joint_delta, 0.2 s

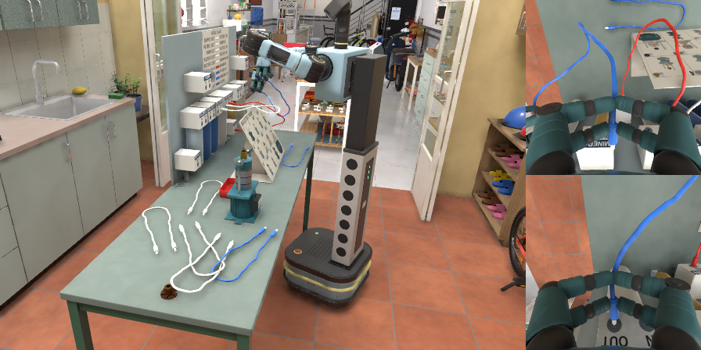R joints 91 17 -93 63 91 -85 -64, 585 -86 232, 4 2 -100, -34 94 1, 0, tips 19 -7 108, 19 6 107, -19 11 107, -19 -10 107. L joints 115 32 -100 104 111 -88 -1, 433 83 341, 0 0 -100, -33 94 0, 0, tips 18 8 108, 19 -6 106, -19 -11 107, -19 10 107. Torso joints 794. Base. Camera -715 1839 722, 50 -77 -40, -83 -55 3

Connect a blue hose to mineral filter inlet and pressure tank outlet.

R497469503443499499475500t500512489i500483484m500482483r500518483 L500500500499500500499500t500487488i500515486m500518484r500482483 B500500500
